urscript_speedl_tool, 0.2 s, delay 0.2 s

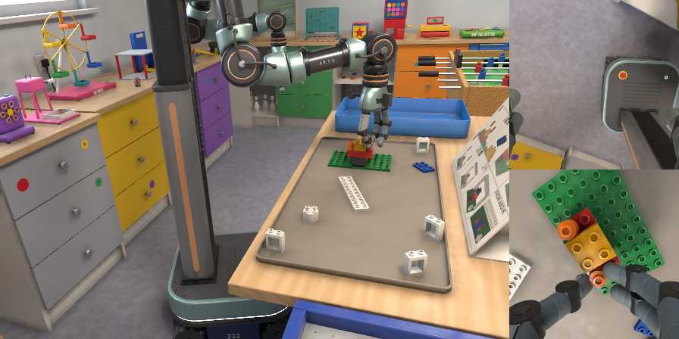R 275 387 972, -1 100 -1, 76 1 65, 11, tips 0 -9 146, 12 16 145, -12 22 147. L 77 360 1564, 0 100 0, 4 0 -100, 126, tips 0 75 145, 12 -74 147, -12 -74 147. Base. Camera 1222, -3 42 91, 100 6 0

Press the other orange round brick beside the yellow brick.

speedl(in_tool([-0.003, -0.006, 0.004, 0.00, 0.00, 0.00]), a=5) # right
rq_move(255) # right
set_thumb([0.000, 0.000, 0.000]) # right
set_index([0.000, 0.000, 0.000]) # right
set_middle([0.000, 0.000, 0.000]) # right
speedl(in_tool([0.000, 0.000, 0.000, 0.00, 0.00, 0.00]), a=5) # left
rq_move(0) # left
set_thumb([0.000, 0.000, 0.000]) # left
set_index([0.000, 0.000, 0.000]) # left
set_middle([0.000, 0.000, 0.000]) # left
set_base([0.000, 0.000, 0.00])
